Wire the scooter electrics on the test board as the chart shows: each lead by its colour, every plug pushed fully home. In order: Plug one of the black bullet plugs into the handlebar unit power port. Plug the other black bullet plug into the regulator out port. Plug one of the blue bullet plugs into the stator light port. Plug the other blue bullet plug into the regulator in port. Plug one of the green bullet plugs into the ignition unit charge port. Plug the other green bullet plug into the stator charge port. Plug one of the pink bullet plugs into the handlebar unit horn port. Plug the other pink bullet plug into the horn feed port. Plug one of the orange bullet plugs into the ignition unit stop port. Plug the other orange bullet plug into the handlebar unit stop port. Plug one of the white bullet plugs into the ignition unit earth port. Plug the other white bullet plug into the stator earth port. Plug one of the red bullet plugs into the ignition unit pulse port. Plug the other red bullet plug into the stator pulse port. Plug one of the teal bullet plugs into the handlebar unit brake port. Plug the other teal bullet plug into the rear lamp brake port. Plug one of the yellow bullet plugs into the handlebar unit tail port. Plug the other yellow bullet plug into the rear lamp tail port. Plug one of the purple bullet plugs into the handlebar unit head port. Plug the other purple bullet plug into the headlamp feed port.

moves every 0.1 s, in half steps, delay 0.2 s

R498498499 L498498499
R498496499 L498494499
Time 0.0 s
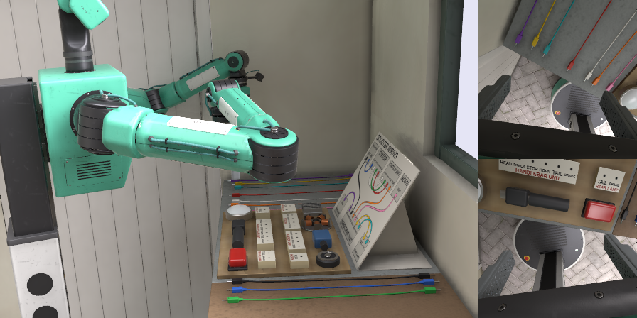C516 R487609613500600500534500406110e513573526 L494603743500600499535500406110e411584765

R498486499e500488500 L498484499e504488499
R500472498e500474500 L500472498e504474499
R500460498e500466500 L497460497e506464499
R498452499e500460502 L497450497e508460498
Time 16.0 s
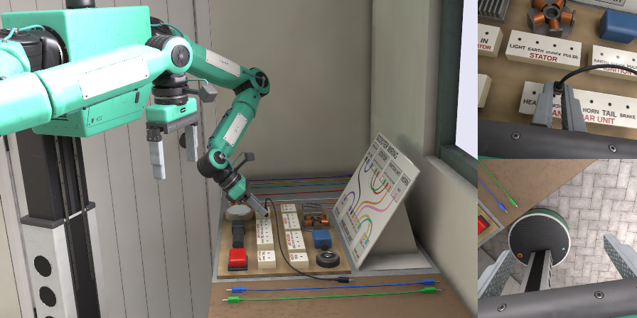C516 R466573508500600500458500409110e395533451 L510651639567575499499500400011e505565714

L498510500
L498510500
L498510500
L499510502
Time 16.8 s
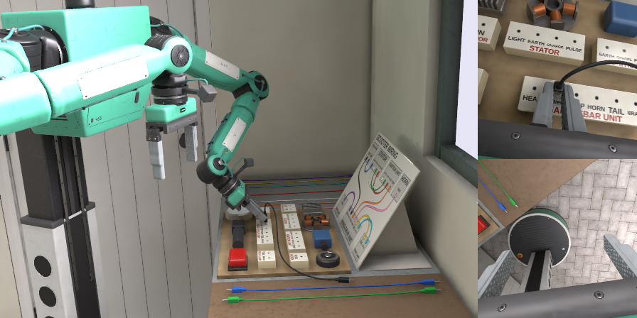C516 R466573508500600500458500409110e395533451 L509655639567574499499500400011e504567713

L500514500
L500516500
L500518500
L500518500
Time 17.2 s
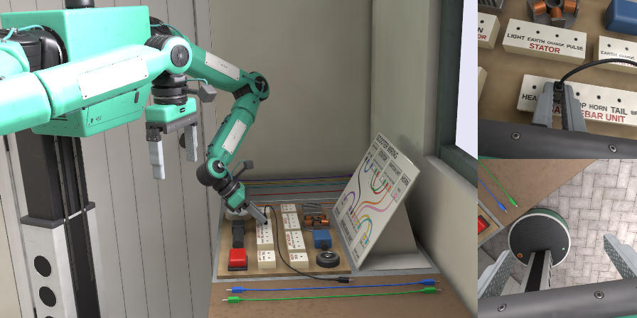C516 R466573508500600500458500409110e395533451 L509657639567574500499500400011e504568712

L500500500
hold
hold
hold
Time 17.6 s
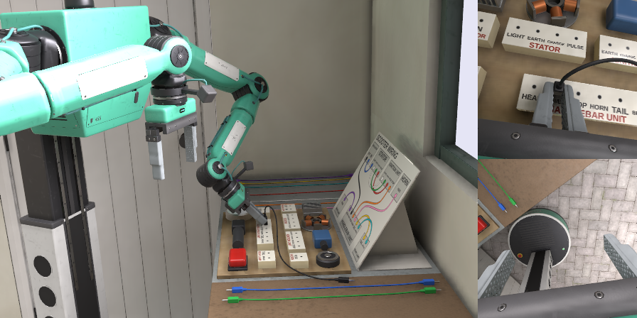C516 R466573508500600500458500409110e395533451 L509657639567575500499500400011e504568712

hold
hold
L500498500
L500496500
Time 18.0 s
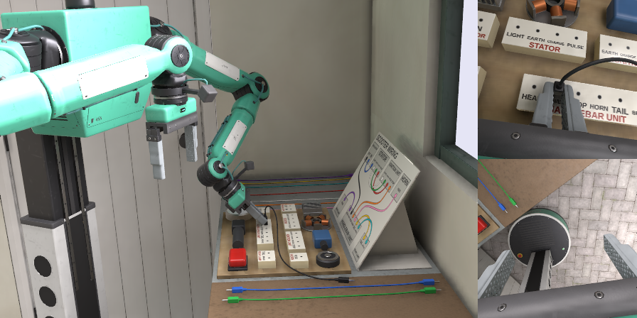C516 R466573508500600500458500409110e395533451 L509657639567575499499500400011e504568712

hold
hold
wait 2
L498498500500500500500
hold
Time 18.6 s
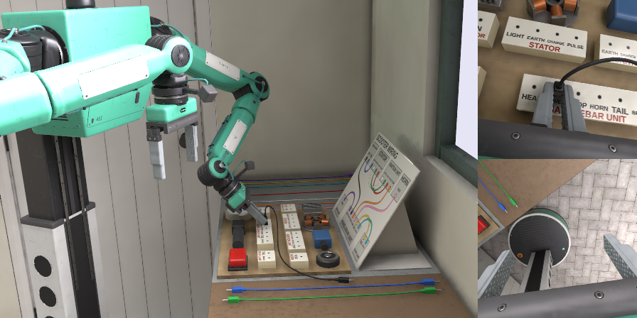C516 R466573508500600500458500409110e395533451 L509657639566575499499500400011e504568712

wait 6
L498498500500500500514
L498498500500500500507
hold
L494490501500500498500
L488480501
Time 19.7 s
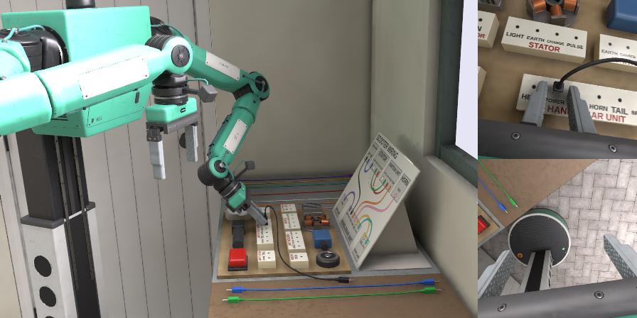C516 R466573508500600500458500409110e395533451 L509657639566575499499500400018e504568712

L480468501501502498500
L477456498506506499500
L479446491514516499500e515484494
L489436480522528498506e525476483
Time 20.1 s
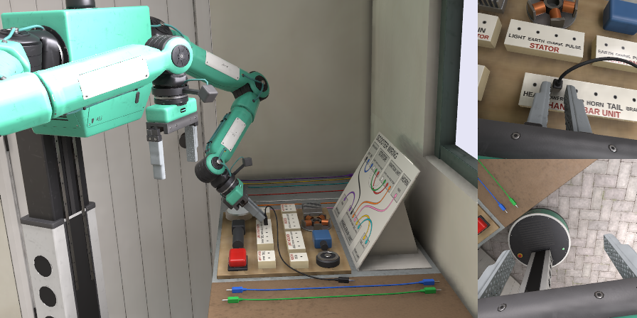C516 R466573508500600500458500409110e395533451 L507653639567575499499500400018e504567713

L502432468534540497500e534472473
L515436461544550495500e540468461
L524446449550556494500e548466445
L530460439552558495500e552466429
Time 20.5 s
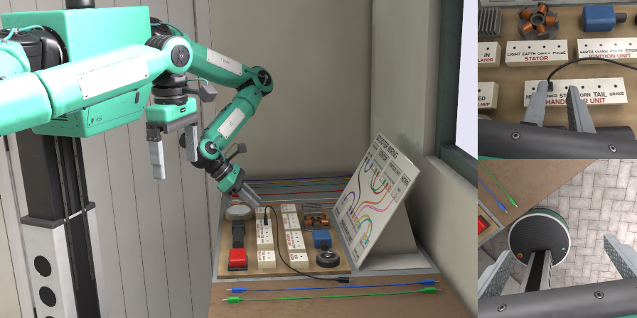C516 R466573508500600500458500409110e395533451 L506638633567574498474521406024e511561709

L536476431554558495500e552468419
L541488426554560493500e547466410
L542496423554560493500e544460406
L542496423556558492500e539458401
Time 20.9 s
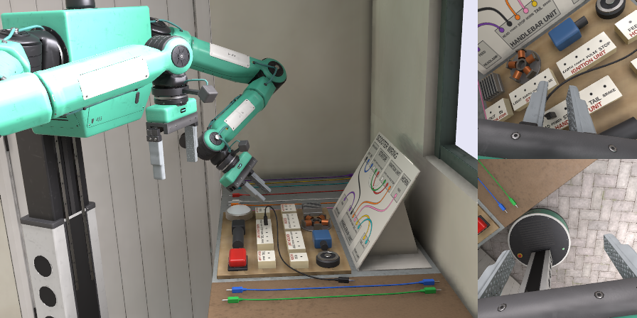C516 R466573508500600500458500409110e395533451 L513631620569572496440553440024e521554692

L542496421556558492500e532456399
L542498421554558493500e524458407
L542498423556558492500e513472422
L541496424555556490500e509474419
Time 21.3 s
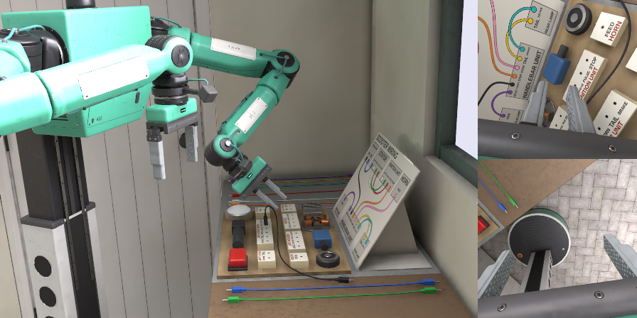C516 R466573508500600500458500409110e395533451 L523631602571570493430571497024e528544671

L541496424555556490500e505480429
L541500424557558490500e501488438
L540510428557556490500e496496437
L537520435557556490500e492510444
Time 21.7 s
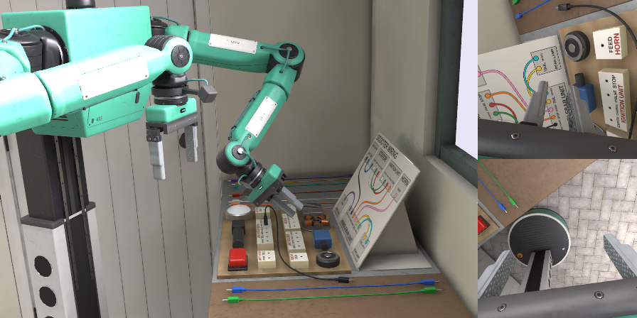C516 R466573508500600500458500409110e395532451 L532631585572568491445564554024e530540656

L533536442557556488500e488528453
L528552449557554488500e482542455
L527564458553550489500e480550460
L524566465547546490500e477554467
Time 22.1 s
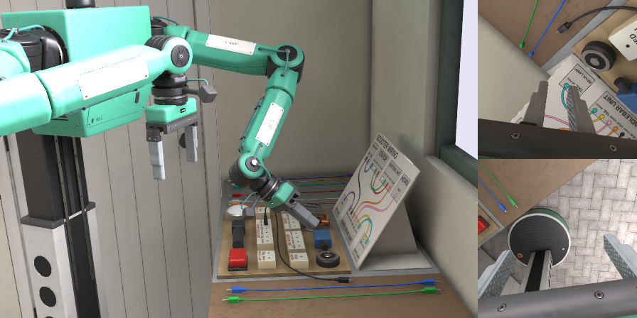C516 R466573508500600500458500409110e395533451 L540636572574567490476540589024e528543647

L523564476537536491500e477552475
L523550484525526494500e480548485
L517536494514514497500e485540498
L510522499506506499500e488530503
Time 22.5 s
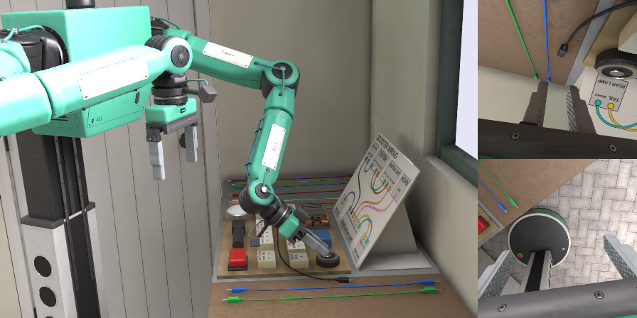C516 R466573508500600500458500409110e395532451 L546650564575565488510507599024e523553639

L505510503
hold
hold
L499500502
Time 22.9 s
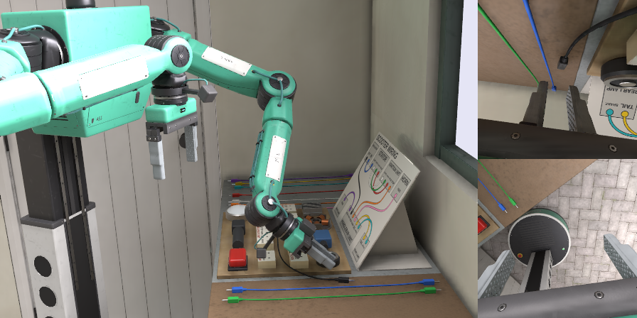C516 R466573508500600500458500409110e395532451 L549656562575565488517499599024e521559639

L507510502500502500500
L516520504500506500500
L522530505500506500500
L524534504498506500500
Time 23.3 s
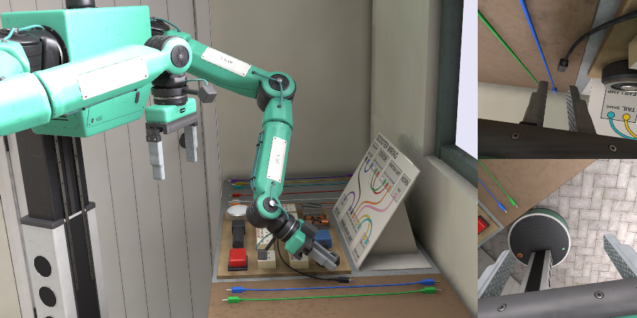C516 R466573508500600500458500409110e395532451 L550658562575565486519499598024e521560639

L517526502
L509516504500502500500
L502506501
hold
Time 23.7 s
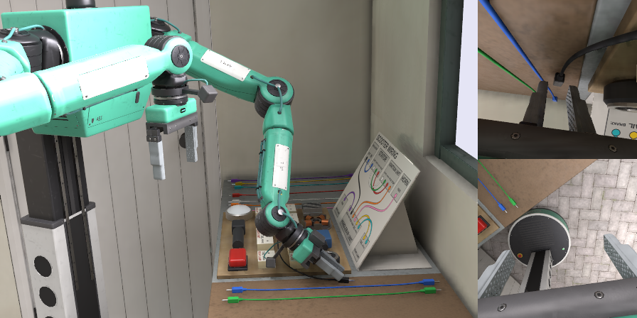C516 R466573508500600500458500409110e395532451 L554664563574565484522500598024e519563639

hold
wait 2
L500502502
L500504502
L499504502
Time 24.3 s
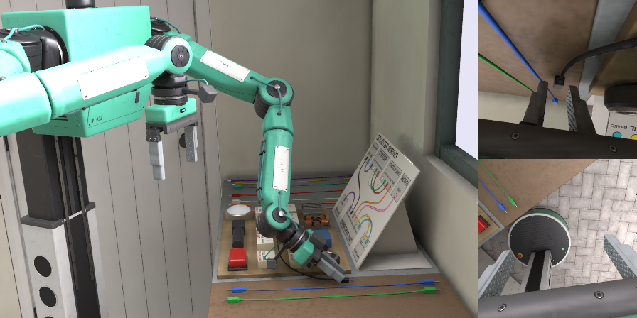C516 R466573508500600500458500409110e395532451 L554665563574565484522500598024e519564638

L497504503
L497504503
L499504502
L499504502
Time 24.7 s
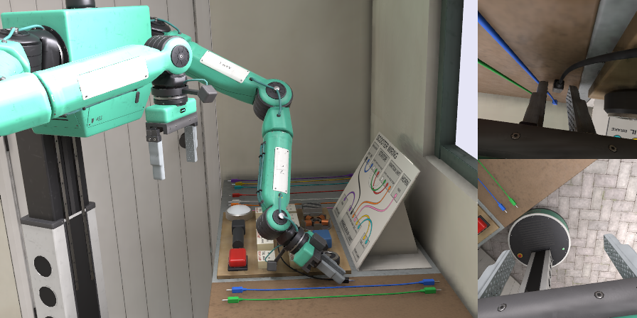C516 R466573508500600500458500409110e395532451 L554666563574565484522500598024e518565638

L499504502
L499504502
L499498502
hold
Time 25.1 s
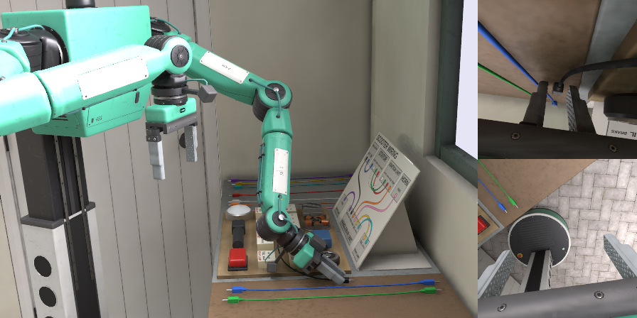C516 R466573508500600500458500409110e395532451 L554667563575564483522500598024e518565638

hold
hold
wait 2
L499498502500500500476
L499500502
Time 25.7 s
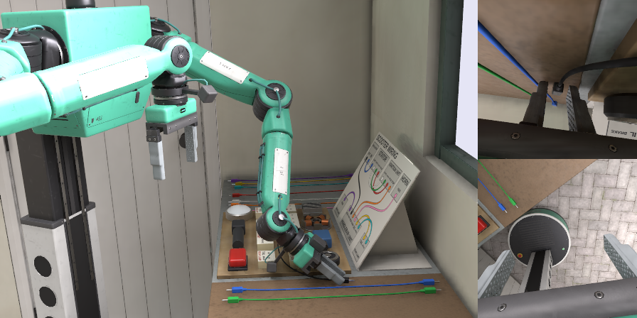C516 R466573508500600500458500409110e395532451 L554667563574565484522500598024e518565638

hold
hold
hold
hold
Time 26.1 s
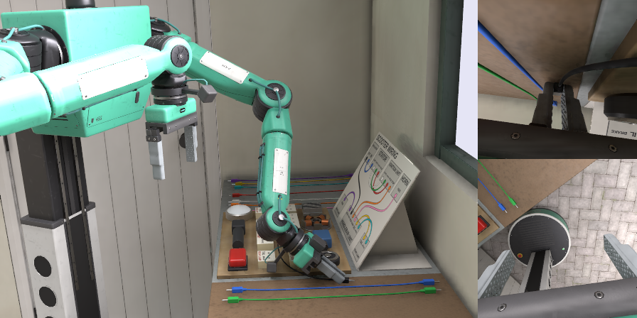C516 R466573508500600500458500409110e395532451 L554667563574565484522500598011e518565638

L497492503
L495482505498498500500
L494468508493494504500
L490458511485486508500
L491452515473474515500
L491452523464462521500
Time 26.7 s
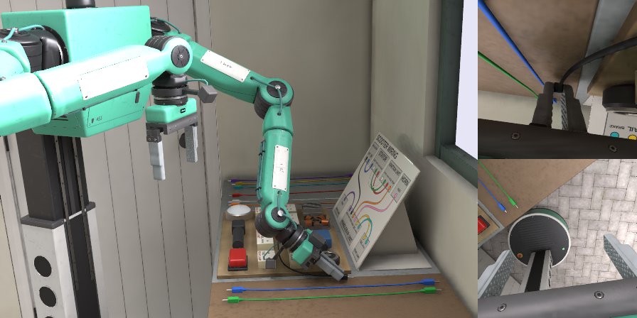C516 R466573508500600501458500409110e395532451 L553662563574566484519504598011e520562642

L492456527457452527500
L495458528452446531500e509496560
L495460528452440531500
L495458528454438530500
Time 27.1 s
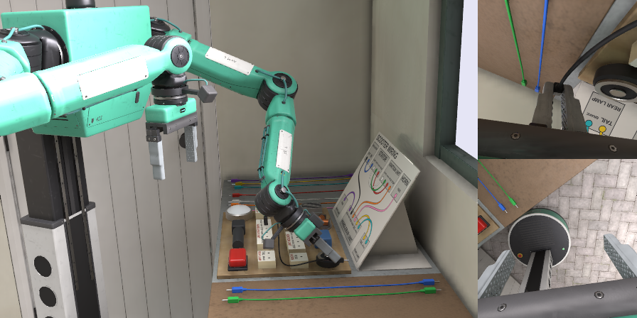C516 R466573508500600500458500409110e395532451 L551653568566574486485531594011e523560655

L495460528456436530500
L495460528460434529500
L495460528462432530500e495506536
L493460529464430530500e494506534
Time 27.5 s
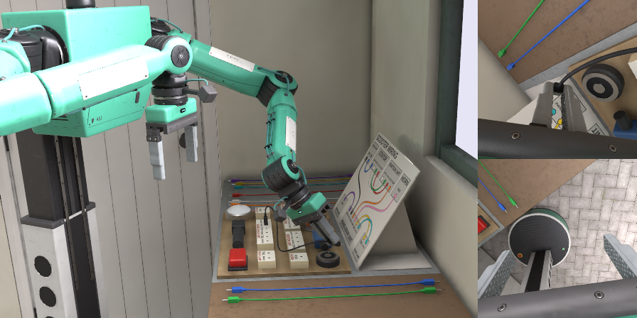C516 R466573508500600501458500409110e395532451 L551645572556582488443549566011e523562665

L495460528468428527500e493508531
L493466531472426528500e492510527
L492472535474426527500
L491478537475426525500
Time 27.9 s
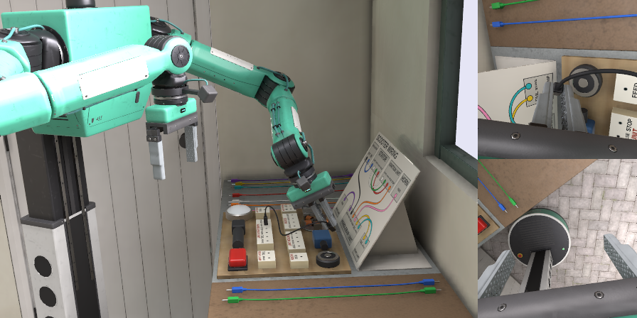C516 R466573508500600500458500409110e395532451 L550636578542590491411543513011e522563673

L490488544479424524500
L489494546482422525500
L489498548486420524500e486514526
L490498550487420524500e486510528
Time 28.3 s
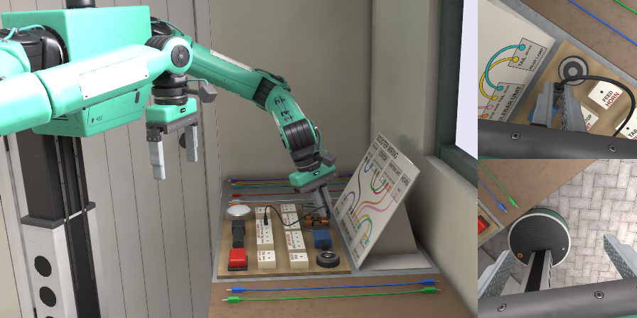C516 R466573508500600500458500409110e395532451 L548632587526596495416520449011e518568682

L487500561491422523500e483512537
L484500576493422522500e478510551
L481500596497430519500e474502568
L477498611500442515500e470492584
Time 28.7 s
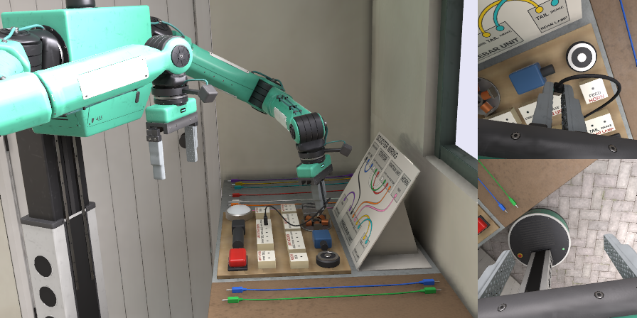C516 R466573508500600501458500409110e395532451 L545632599511599498458503409011e514570691

L475498622500458506500e463480598
L474500626501474498500e457466606
L475500628500488485500
L475500628499496473500
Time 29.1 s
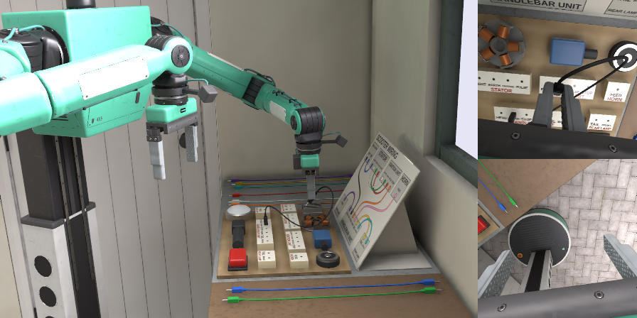C516 R466573508500600500458500409110e395533451 L542631620503600500494500400011e508567707

L475500628500500461500
L474502626502500450500
L475510620501500446500
L477522607501500446500
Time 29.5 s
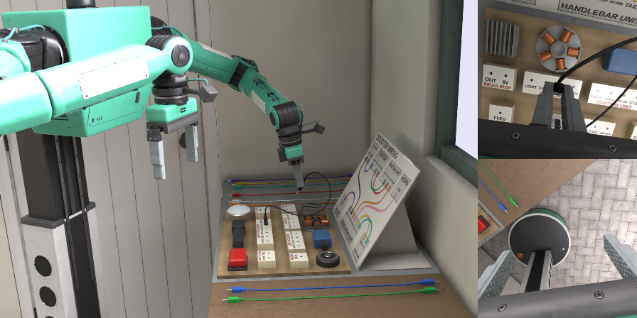C516 R466573508500600500458500409110e395532451 L536632651526596500500500400011e490550738

L482540585500502452500
L487554563500502461500
L491556537499500473500
L494550518500500484500
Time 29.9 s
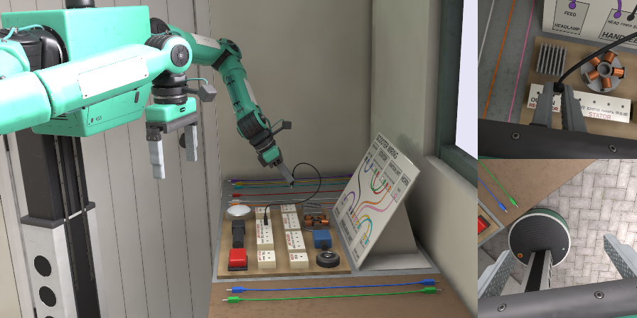C516 R466573508500600500458500409110e395532451 L532639672559581500500501400011e480542747

L498536507
L497522503
L498508500500500500500
hold
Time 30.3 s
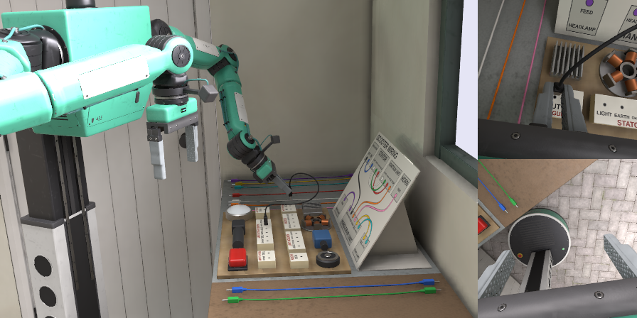C516 R466573508500600500458500409110e395532451 L531649676567574500500500400011e479548746

hold
hold
hold
hold
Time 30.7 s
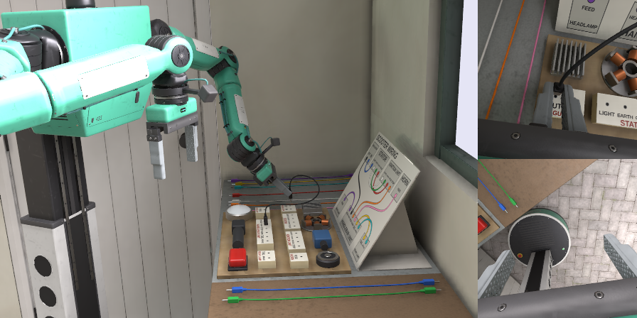C516 R466573508500600500458500409110e395532451 L531649676567574500500500400011e479548745

L496498499
hold
L498500499
hold
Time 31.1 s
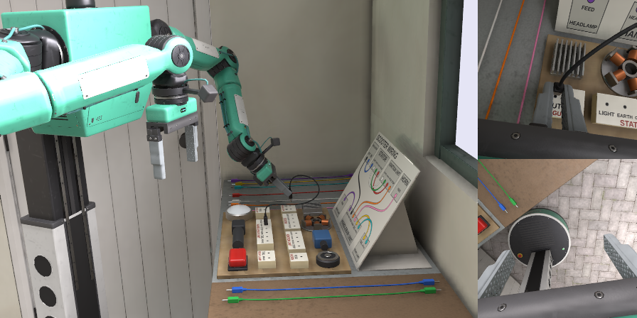C516 R466573508500600500458500409110e395532451 L531649676567574500500500400011e479548745

hold
hold
L496502499
L493506498
L496510499
